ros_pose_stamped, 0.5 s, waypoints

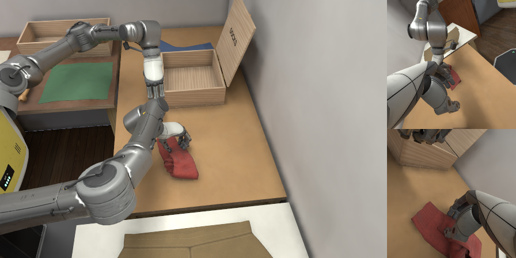R 621 135 833, 8 -8 -99, 90 44 4, 30, tips 15 28 134, 25 74 135, 7 74 135, -11 74 131. L 549 302 941, 0 0 -100, -12 99 0, 43, tips 14 -21 134, 25 -81 135, 6 -81 135, -12 -81 131. Base. Camera 621 -522 1697, 7 65 -76, 100 -9 1
right_pose: {position: {x: 0.6208, y: 0.1347, z: 0.8334}, orientation: {x: 0.530, y: 0.846, z: -0.012, w: 0.055}}
right_gripper: {position: 0.0303}
right_thumb: {thumb_x: 0.0148, thumb_y: 0.0275, thumb_z: 0.1339}
right_index: {index_x: 0.0248, index_y: 0.0739, index_z: 0.1354}
right_middle: {middle_x: 0.0067, middle_y: 0.0741, middle_z: 0.1352}
right_ring: {ring_x: -0.0112, ring_y: 0.0744, ring_z: 0.1311}
left_pose: {position: {x: 0.5492, y: 0.3020, z: 0.9409}, orientation: {x: 0.060, y: -0.998, z: 0.000, w: 0.000}}
left_gripper: {position: 0.0433}
left_thumb: {thumb_x: 0.0137, thumb_y: -0.0212, thumb_z: 0.1343}
left_index: {index_x: 0.0251, index_y: -0.0808, index_z: 0.1353}
left_middle: {middle_x: 0.0065, middle_y: -0.0807, middle_z: 0.1354}
left_ring: {ring_x: -0.0117, ring_y: -0.0811, ring_z: 0.1310}
base: {forward: 0.0000, left: 0.0000, turn_left: 0.000}

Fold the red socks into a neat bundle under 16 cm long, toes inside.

right_pose: {position: {x: 0.6240, y: 0.1368, z: 0.8200}, orientation: {x: 0.531, y: 0.846, z: -0.009, w: 0.056}}
right_gripper: {position: 0.0198}
right_thumb: {thumb_x: 0.0160, thumb_y: 0.0325, thumb_z: 0.1339}
right_index: {index_x: 0.0248, index_y: 0.0670, index_z: 0.1355}
right_middle: {middle_x: 0.0067, middle_y: 0.0672, middle_z: 0.1352}
right_ring: {ring_x: -0.0112, ring_y: 0.0681, ring_z: 0.1311}
left_pose: {position: {x: 0.5490, y: 0.3020, z: 0.9409}, orientation: {x: 0.060, y: -0.998, z: 0.000, w: 0.001}}
left_gripper: {position: 0.0435}
left_thumb: {thumb_x: 0.0141, thumb_y: -0.0212, thumb_z: 0.1343}
